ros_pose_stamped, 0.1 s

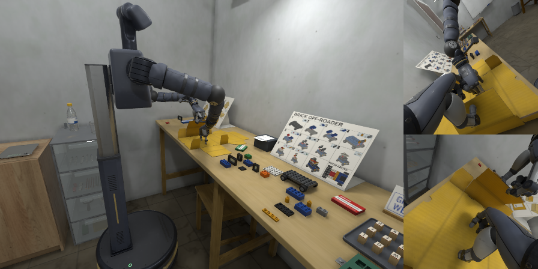R 489 15 17, 1 1 -100, 4 100 1, 42, tips 16 2 124, 16 74 125, 6 44 73, -10 41 65, -21 40 59. L 491 109 122, 3 -18 -98, -9 98 -18, 21, tips 17 -22 106, 17 -72 107, 6 -44 74, -10 -40 66, -21 -39 60. Base. Camera -94 -1082 477, 44 84 -32, 89 -45 3
right_pose: {position: {x: 0.4890, y: 0.0154, z: 0.0168}, orientation: {x: 0.020, y: 1.000, z: 0.005, w: 0.005}}
right_gripper: {position: 0.0417}
right_thumb: {thumb_x: 0.0156, thumb_y: 0.0019, thumb_z: 0.1244}
right_index: {index_x: 0.0156, index_y: 0.0735, index_z: 0.1248}
right_middle: {middle_x: 0.0062, middle_y: 0.0437, middle_z: 0.0731}
right_ring: {ring_x: -0.0097, ring_y: 0.0407, ring_z: 0.0648}
right_little: {little_x: -0.0215, little_y: 0.0396, little_z: 0.0588}
left_pose: {position: {x: 0.4909, y: 0.1090, z: 0.1224}, orientation: {x: -0.044, y: 0.995, z: -0.092, w: 0.010}}
left_gripper: {position: 0.0214}
left_thumb: {thumb_x: 0.0171, thumb_y: -0.0215, thumb_z: 0.1057}
left_index: {index_x: 0.0167, index_y: -0.0722, index_z: 0.1074}
left_middle: {middle_x: 0.0062, middle_y: -0.0436, middle_z: 0.0741}
left_ring: {ring_x: -0.0098, ring_y: -0.0398, ring_z: 0.0663}
left_little: {little_x: -0.0213, little_y: -0.0393, little_z: 0.0598}
base: {forward: 0.0000, left: 0.0000, turn_left: 0.000}

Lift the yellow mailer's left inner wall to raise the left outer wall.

right_pose: {position: {x: 0.4854, y: 0.0123, z: -0.0076}, orientation: {x: 0.017, y: 1.000, z: 0.000, w: -0.001}}
right_gripper: {position: 0.0480}
right_thumb: {thumb_x: 0.0152, thumb_y: 0.0038, thumb_z: 0.1248}
right_index: {index_x: 0.0148, index_y: 0.0894, index_z: 0.1259}
right_middle: {middle_x: 0.0062, middle_y: 0.0438, middle_z: 0.0725}
right_little: {little_x: -0.0213, little_y: 0.0396, little_z: 0.0590}
left_pose: {position: {x: 0.4807, y: 0.1355, z: 0.1353}, orientation: {x: -0.044, y: 0.994, z: -0.102, w: 0.008}}
left_thumb: {thumb_x: 0.0173, thumb_y: -0.0217, thumb_z: 0.1058}
left_index: {index_x: 0.0160, index_y: -0.0722, index_z: 0.1076}
left_middle: {middle_x: 0.0062, middle_y: -0.0435, middle_z: 0.0741}
left_ring: {ring_x: -0.0098, ring_y: -0.0404, ring_z: 0.0659}
left_little: {little_x: -0.0210, little_y: -0.0393, little_z: 0.0598}
